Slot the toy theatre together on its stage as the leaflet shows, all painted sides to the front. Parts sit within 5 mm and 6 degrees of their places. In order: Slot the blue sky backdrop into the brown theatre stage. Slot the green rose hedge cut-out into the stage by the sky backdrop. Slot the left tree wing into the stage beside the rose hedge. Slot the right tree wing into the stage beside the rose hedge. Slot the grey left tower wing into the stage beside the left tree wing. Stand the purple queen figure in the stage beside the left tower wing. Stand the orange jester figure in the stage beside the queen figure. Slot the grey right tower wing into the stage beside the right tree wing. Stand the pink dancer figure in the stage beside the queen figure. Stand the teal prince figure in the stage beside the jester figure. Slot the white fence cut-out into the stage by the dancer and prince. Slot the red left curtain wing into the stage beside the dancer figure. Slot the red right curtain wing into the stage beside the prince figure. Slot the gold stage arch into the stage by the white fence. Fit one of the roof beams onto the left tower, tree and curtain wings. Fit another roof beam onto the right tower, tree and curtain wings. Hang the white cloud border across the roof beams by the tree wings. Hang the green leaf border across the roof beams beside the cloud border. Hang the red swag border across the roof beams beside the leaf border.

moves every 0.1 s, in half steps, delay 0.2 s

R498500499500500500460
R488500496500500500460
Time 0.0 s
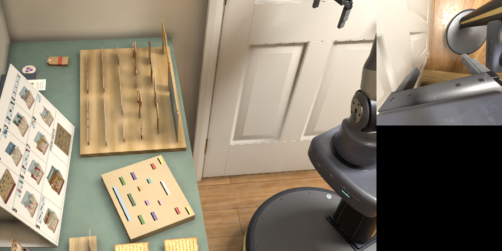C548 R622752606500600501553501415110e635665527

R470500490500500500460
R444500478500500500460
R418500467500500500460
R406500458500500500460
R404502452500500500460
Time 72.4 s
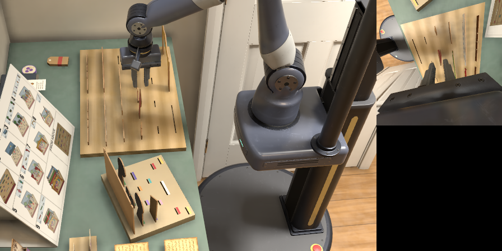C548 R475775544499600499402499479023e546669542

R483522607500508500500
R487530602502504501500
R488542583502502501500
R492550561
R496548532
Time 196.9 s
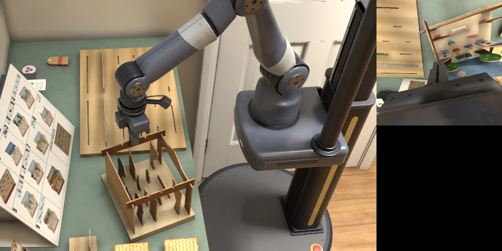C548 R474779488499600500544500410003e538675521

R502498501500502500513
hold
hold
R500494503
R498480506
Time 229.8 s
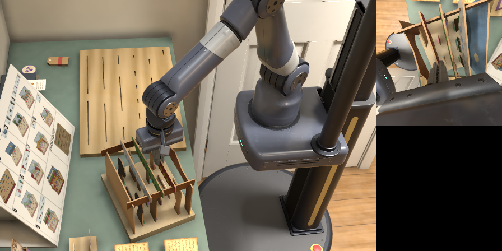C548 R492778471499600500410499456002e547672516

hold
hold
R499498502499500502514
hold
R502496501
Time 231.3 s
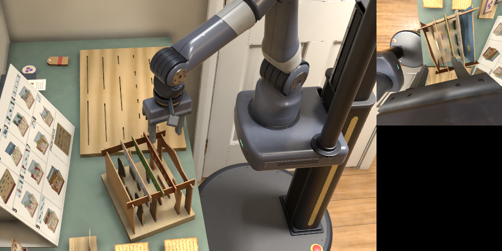C548 R497753475498600499410498456066e558666524

R534492525
R517498515
hold
hold
hold
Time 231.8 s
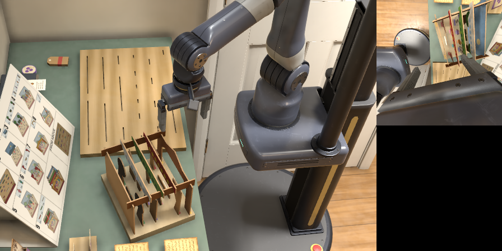C548 R506749481498600500410498456110e569663533

hold
hold
hold
hold
hold
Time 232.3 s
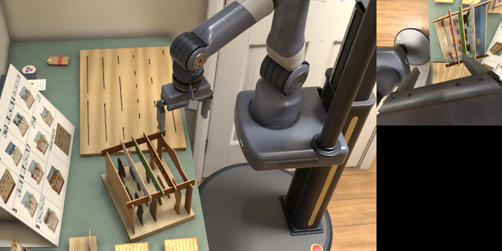C548 R506749481499600500410499456110e569663532

hold
hold
hold
hold
hold
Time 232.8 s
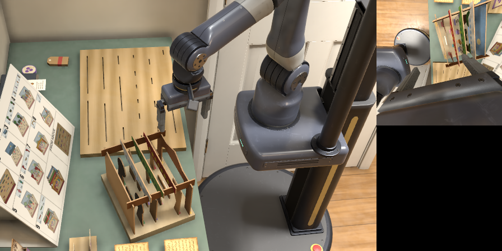C548 R506749481499600500410499456110e569663532

done
